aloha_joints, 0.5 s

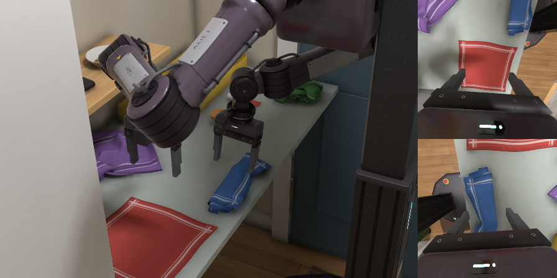R joints -17 6 -49 99 23 -73 -65, 258 38 82, 7 14 -99, 100 0 7, 85. L joints 25 56 -49 111 -84 -36 41, 347 247 182, 0 0 -100, -100 0 0, 100. Torso joints 886. Base. Camera -323 1167 995, 42 -72 -55, -88 -48 -3
[0.434, 0.973, -0.849, 1.942, -1.469, -0.621, 0.714, 0.91, -0.297, 0.101, -0.849, 1.721, 0.400, -1.274, -1.138, 0.77, 0.886, 0.000, 0.000, 0.000]

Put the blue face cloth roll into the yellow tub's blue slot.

[0.434, 0.973, -0.849, 1.942, -1.469, -0.620, 0.714, 0.91, -0.274, 0.015, -0.768, 1.593, 0.309, -1.284, -1.173, 0.56, 0.886, 0.000, 0.000, 0.000]
